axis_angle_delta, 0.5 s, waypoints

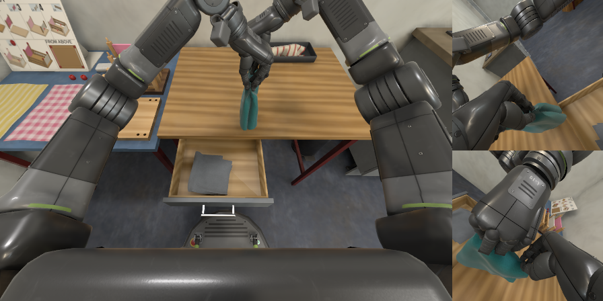R 590 -77 1005, 3 2 -100, 5 100 2, 0, tips 15 37 124, 23 50 126, 4 49 125, -13 47 122, -28 49 110. L 489 -76 1004, 3 -1 -100, -3 100 -1, 0, tips 14 -34 125, 22 -48 125, 4 -50 126, -13 -47 121, -28 -48 109. Base. Head 0 54. Camera 118 -1 1289, 49 0 -87, 0 -100 0

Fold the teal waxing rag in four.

right position: 0.3 0.0 -0.2; rotation: -0.13 0.99 -0.04 0.3; thumb: 0.1 1.4 -0.5; index: -0.2 -1.0 -0.3; middle: 0.1 -0.4 -0.2; ring: 0.0 0.1 0.0; little: 0.0 0.0 0.0
left position: 0.3 0.0 -0.2; rotation: 0.05 1.00 0.04 0.3; gripper: 0.0; thumb: 0.2 -2.0 -0.7; index: -0.1 0.7 -0.3; middle: 0.0 0.4 -0.2; ring: 0.0 0.0 0.0; little: 0.0 -0.1 0.0
base: 0.0 0.0 0.0
